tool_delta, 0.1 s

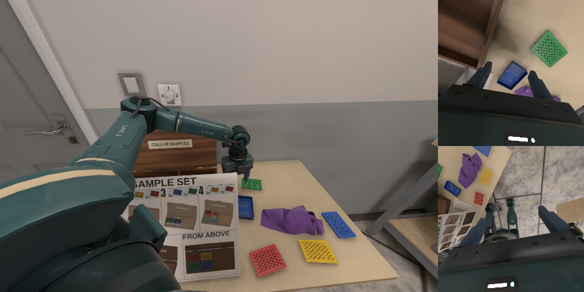R 370 94 39, 0 100 0, 77 0 -64, 110. L 69 447 424, 1 100 0, 96 -1 28, 78. Base. Head 40 33. Camera 548, 0 55 84, 100 0 0

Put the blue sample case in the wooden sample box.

R500500500 L467515515500501525500 B500500500 E499500
